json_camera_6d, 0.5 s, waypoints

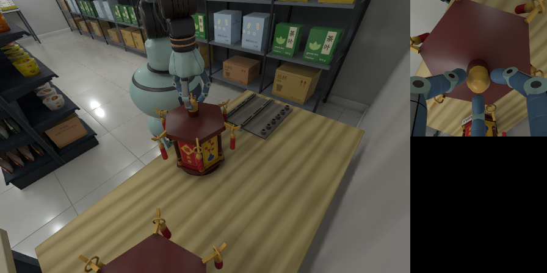R -39 -108 554, 8 72 69, 79 38 -49, 36, tips 0 -26 147, 22 13 147, -22 13 147. Base. Camera 562, -8 -72 -69
{"arm": {"position": [-0.039, -0.108, 0.554], "rotation": [0.615, -0.579, 0.535, 0.785, 0.384, -0.486], "gripper": 0.036, "thumb": [0.000, -0.026, 0.147], "index": [0.022, 0.013, 0.147], "middle": [-0.022, 0.013, 0.147]}, "base": [0.000, 0.000, 0.000]}

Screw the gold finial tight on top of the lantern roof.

{"arm": {"position": [-0.039, -0.108, 0.554], "rotation": [-0.358, -0.627, 0.692, 0.930, -0.303, 0.207], "gripper": 0.036, "thumb": [0.000, -0.026, 0.147], "index": [0.022, 0.013, 0.147], "middle": [-0.022, 0.012, 0.147]}, "base": [0.000, 0.000, 0.000]}
